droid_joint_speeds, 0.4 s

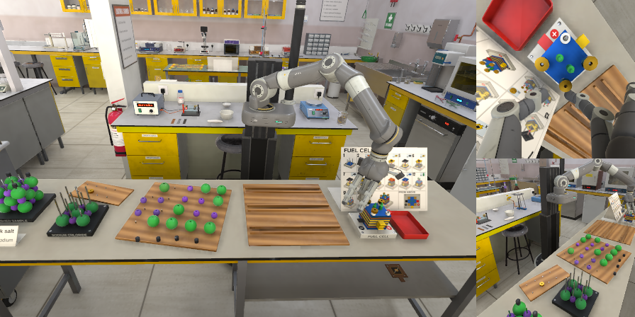R joints -60 61 -38 70 18 71 42, 587 440 125, 0 1 -100, 74 -67 0, 30, tips 0 -26 176, 30 125 157, 0 27 179, -30 125 157. Torso joints 871. Base. Camera 1496 -37 775, -87 -5 -49, -8 100 3

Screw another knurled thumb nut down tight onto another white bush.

[0.20, 0.13, 0.02, -0.29, -0.07, 0.15, -0.08, 0.83, 0.000, 0.000, -0.002, 0.000, 0.000, 0.000, 0.000, 0.005, 0.000, 0.000, 0.000, 0.000, 0.000, -0.001, 0.000, 0.001]
